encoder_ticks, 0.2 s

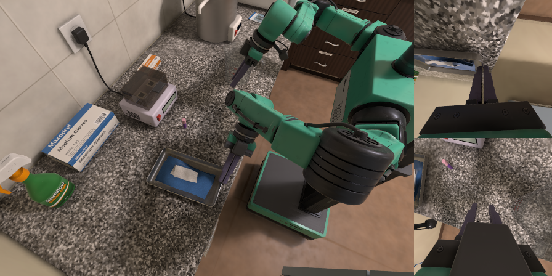R joints 91 26 -74 115 78 -90 78, 463 43 972, 34 24 -91, 20 -96 -17, 28. L joints -35 132 25 118 -100 92 -28, 368 355 887, 8 70 -71, -98 -9 -20, 2. Torso joints 653. Camera 323 575 1485, 22 -47 -86, -91 -42 0
3088,2339,1204,3358,2940,1023,2940,28,1655,3550,2336,3396,915,3095,1731,2,653

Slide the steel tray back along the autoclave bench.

3089,2338,1204,3356,2940,1023,2940,28,1679,3516,2293,3348,874,3062,1652,0,653
